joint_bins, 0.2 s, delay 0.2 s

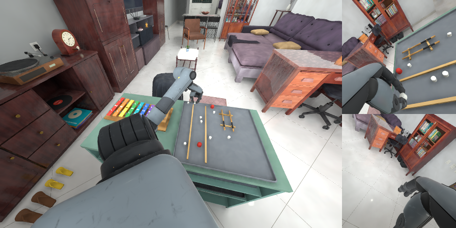R joints -31 69 75 126 94 -99 12, 335 -502 365, 0 0 -100, 100 0 0, 96, tips 17 -13 122, 29 106 123, 6 107 125, -18 107 121. L joints 8 37 28 98 54 -89 -30, 511 523 85, 0 0 -100, -95 32 0, 1, tips 17 -34 124, 24 -58 125, 6 -44 65, -14 -43 58. Torso joints 601. Base. Head 62 46. Camera 88 71 577, 33 61 -72, 88 -47 0

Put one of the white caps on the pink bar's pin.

128 128 128 128 128 128 128 255 128 128 128 128 128 128 128 128 128 128 128 128 108 125 149 142 136 120 125 0 128 128 128 128 128 128 128 128 128 128 128 128 128 128 128 128 128 128
